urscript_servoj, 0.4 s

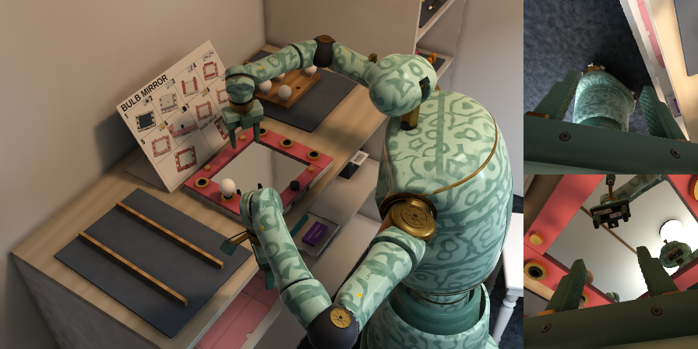R joints 117 29 -92 83 -119 114 73, 597 -151 908, -1 1 -100, -84 -54 0, 59. L joints 121 73 -87 127 147 -124 -52, 425 315 929, 1 -1 -100, 49 -87 1, 72. Torso joints 171. Base. Camera 172 1141 2029, 21 -70 -68, -97 -24 -5
servoj([2.0358, 0.5129, -1.6066, 1.4566, -2.0764, 1.9927, 1.2828]) # right
rq_move(118) # right
servoj([2.1113, 1.2769, -1.5137, 2.2218, 2.5571, -2.1713, -0.9033]) # left
rq_move(88) # left
set_torso([0.171])
set_base([0.000, 0.000, 0.0000])

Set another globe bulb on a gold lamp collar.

servoj([2.1203, 0.8009, -1.7390, 1.5645, -2.0099, 1.9354, 0.4164]) # right
servoj([2.1120, 1.2760, -1.5143, 2.2222, 2.5572, -2.1724, -0.9015]) # left
set_base([0.000, 0.000, -0.0002])
